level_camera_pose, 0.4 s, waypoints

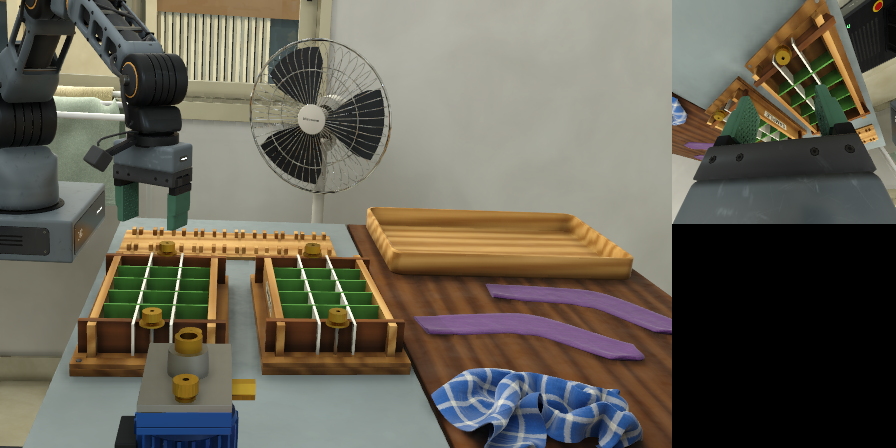R -235 330 1160, 0 100 0, -93 0 37, 70. Base. Camera 563, 2 27 96, 100 -7 0
R441582540500600500407500537070 B500500500

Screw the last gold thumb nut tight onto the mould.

done
